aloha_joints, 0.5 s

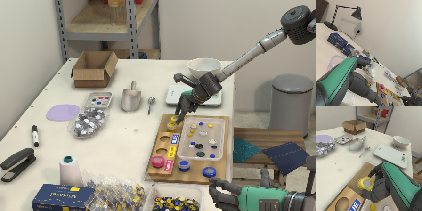R joints 70 66 -98 76 -146 53 -40, 540 -547 66, 44 4 -90, 4 -100 -2, 23, tips 15 21 124, 15 75 126, 6 44 66, -10 42 59, -21 41 53. L joints -13 15 7 129 67 -47 40, 435 117 274, 22 -96 -18, -97 -23 3, 96, tips 15 12 123, 21 -106 124, 4 -106 125, -13 -107 122, -28 -104 102. Torso joints 303. Camera 596 999 912, 1 -89 -46, -100 1 -4
[-0.220, 0.259, 0.115, 2.258, 1.177, -0.825, 0.690, 1.00, 0.015, 0.012, 0.123, 0.021, -0.106, 0.124, 0.004, -0.106, 0.125, -0.013, -0.107, 0.122, -0.028, -0.104, 0.102, 1.217, 1.156, -1.719, 1.330, -2.540, 0.926, -0.706, 0.24, 0.015, 0.021, 0.124, 0.015, 0.075, 0.126, 0.006, 0.044, 0.066, -0.010, 0.042, 0.059, -0.021, 0.041, 0.053, 0.303]

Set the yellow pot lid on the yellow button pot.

[-0.219, 0.259, 0.116, 2.259, 1.177, -0.825, 0.690, 1.00, 0.015, 0.012, 0.123, 0.021, -0.106, 0.124, 0.004, -0.106, 0.125, -0.013, -0.107, 0.122, -0.028, -0.104, 0.102, 1.203, 1.067, -1.715, 1.190, -2.511, 0.880, -0.738, 0.09, 0.015, 0.026, 0.123, 0.015, 0.070, 0.125, 0.006, 0.045, 0.066, -0.010, 0.042, 0.058, -0.021, 0.041, 0.053, 0.303]
